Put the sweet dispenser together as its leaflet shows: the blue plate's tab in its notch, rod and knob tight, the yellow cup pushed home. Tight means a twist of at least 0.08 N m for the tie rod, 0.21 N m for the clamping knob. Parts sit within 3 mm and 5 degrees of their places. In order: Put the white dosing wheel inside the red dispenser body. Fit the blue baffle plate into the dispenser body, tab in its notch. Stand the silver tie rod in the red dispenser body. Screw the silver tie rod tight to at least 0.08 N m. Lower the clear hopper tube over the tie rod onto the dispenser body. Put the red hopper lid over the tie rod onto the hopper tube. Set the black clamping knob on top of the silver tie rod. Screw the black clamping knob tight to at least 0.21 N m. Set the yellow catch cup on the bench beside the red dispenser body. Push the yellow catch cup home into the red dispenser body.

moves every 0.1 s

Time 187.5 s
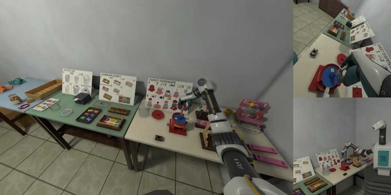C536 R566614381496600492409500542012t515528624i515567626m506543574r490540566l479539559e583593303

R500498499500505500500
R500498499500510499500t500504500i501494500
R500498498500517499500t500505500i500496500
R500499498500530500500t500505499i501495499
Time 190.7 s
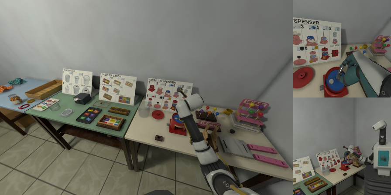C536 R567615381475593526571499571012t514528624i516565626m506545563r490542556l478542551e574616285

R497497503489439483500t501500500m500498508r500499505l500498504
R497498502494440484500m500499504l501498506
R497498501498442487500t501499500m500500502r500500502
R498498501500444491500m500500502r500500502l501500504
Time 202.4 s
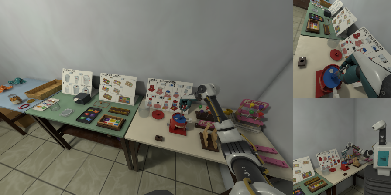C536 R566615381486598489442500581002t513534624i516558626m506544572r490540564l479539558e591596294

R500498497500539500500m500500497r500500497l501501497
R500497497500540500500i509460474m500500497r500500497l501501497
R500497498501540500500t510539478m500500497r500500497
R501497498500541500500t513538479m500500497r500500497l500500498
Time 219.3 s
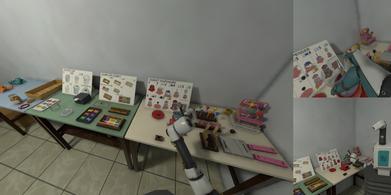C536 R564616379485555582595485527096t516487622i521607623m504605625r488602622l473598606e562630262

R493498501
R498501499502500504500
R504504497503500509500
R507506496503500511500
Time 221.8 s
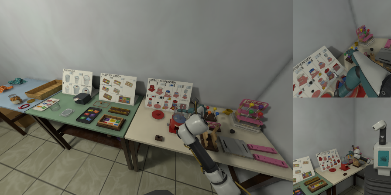C536 R570601369477548584596500527096t515465607i521629608m504630609r488630605l470622587e583622260

hold
hold
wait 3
R498499500
hold
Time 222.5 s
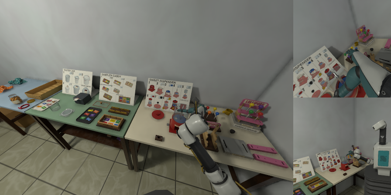C536 R570601369476548584596500527096t515465607i521629608m504630609r488630605l470622587e583622260

hold
hold
Rt500501501i499499501m500498501
Rt500505505i497494506m499481506r500491505l499501499
Rt503511510i496486511m500442501r499456510l501481514
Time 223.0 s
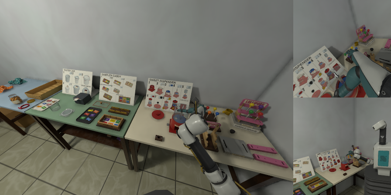C536 R569601369476548584596500527096t515466608i520628610m504624611r488628607l470622587e583622260

Rt501517513i495480513m501424476r501421487l505441515
Rt500517511i496482510m502440461r502427463l509422487
Rt501512506m502473469r502459457l506442459
Rt499506502m501493486l503478462
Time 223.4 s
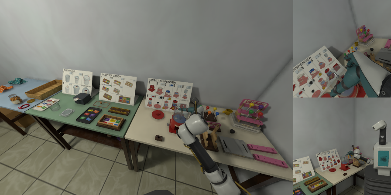C536 R569601369476548584596500527076t516485622i515607623m506545580r489542579l478542580e583622260

Rm500498494r501498491l501496484
Rr500500494l501500494
R492498502t499517502i500489502l501500496
R479497507t499518502r500500497
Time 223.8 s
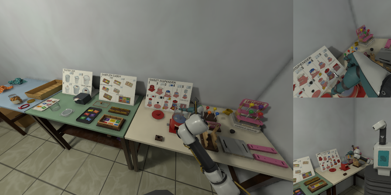C536 R569601370476548584596500527066t515491624i515602625m506543574r490540567l479539561e581623261

R465496513t500515501i500486501
R453496518t500511500i500489500
R448497522t500505500i500490500
R447505529t500502500i500502500
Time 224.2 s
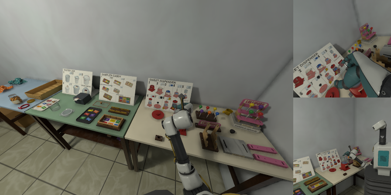C536 R555600375477548584596500527042t515508625i515587626m506543574r490540566l479539560e547631269

R449516536499499500500t500507500i500497500m500500499r500500499l500500499
R456529542496496499500t500503500m501500500r500500499l501500500
R466539544493492498500i500498500r501500500l501500500
R477548543491489497500t500498500r500500501l500500501
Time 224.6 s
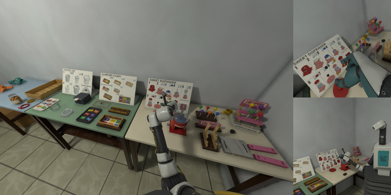C536 R536611392473553581595499532036t515513625i515584626m507543574r490540566l479539559e530627277

R485553541490488496500t501507499i501493499m500500499r500500499l500500499
R491557537489488495500t500500499i500497500m499500500r499500500l499500500
R495558531490489495500t500502500
R499553520492491497500t500496500i500502500l500500501
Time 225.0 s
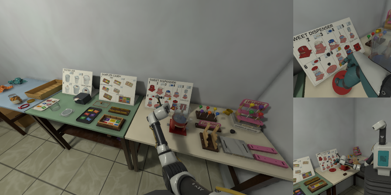C536 R530634407465566567589499547033t515514624i515581626m506543574r490540566l478539559e532623285

R501546511495494498500l501500500
R503535504t500498500
R502525500
R501513498500500500500
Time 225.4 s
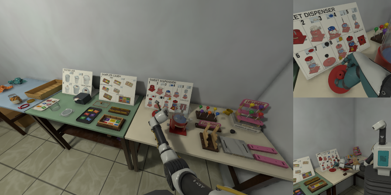C536 R530648410463569562586500551035t515512624i515581625m506543574r490540566l479539560e534622287

hold
R500499499
hold
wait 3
R500497498
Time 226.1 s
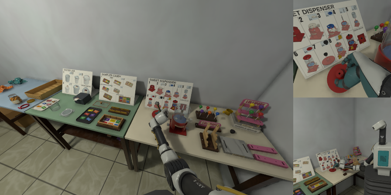C536 R530651410463569562586500551035t515512624i515581625m506543574r490540566l479539560e534622287

hold
hold
R500498499
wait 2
R498507502t500505500i500495500
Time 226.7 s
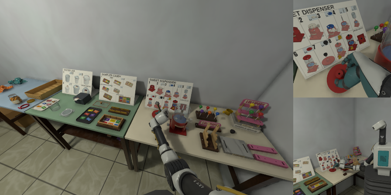C536 R531651410463569562586500551035t515512624i515582625m506543574r490540566l479539560e534622287

R496517504
R495521505t500505500i500495500
R496517504t500504500i500495500
R497509503t500504500i500495500
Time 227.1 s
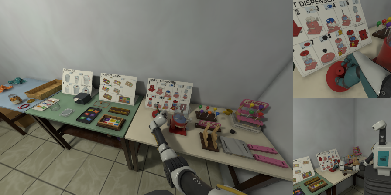C536 R529658412463569562586500551027t515518624i515576625m506543574r490540566l479539560e533620289

Ri500495500
Rt500504500i500495500
Rt499504500i499495500
Rt499504500i499495500
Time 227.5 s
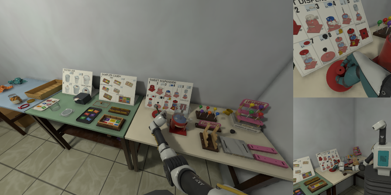C536 R529659412463569562586500551021t516521624i516571626m506543574r490540566l479539560e533620290

Rt499504500i499497500
Rt500504500i500500499
Rt500501500i500497499
Rt500508498i501489497m500500499r500500499l500500499
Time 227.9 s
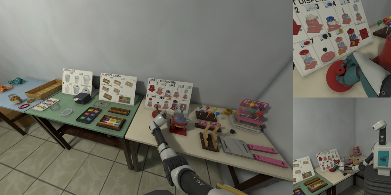C536 R529659412463569562586500551016t516524625i515569625m506543574r490540566l479539560e533620290

Rt501515496i503481495m501500497r500500497l500500497
Rt501518495i503480495l501500497
Rt500511497i502488497m500500497r500500497
Rt499509498i500491498m500500497r500500497l501501498
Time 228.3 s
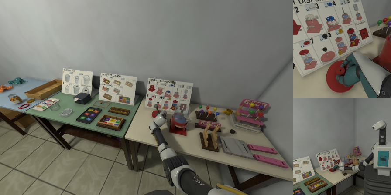C536 R529659412463569562586500551015t516525624i516566625m506543570r490540562l479539556e533620290

Ri501491498m500500497l501500498
Rm500500497r500500497l500500498
Rt500509498m500500497r500501497l500500498
hold
Rm500500497r500501498l500501498
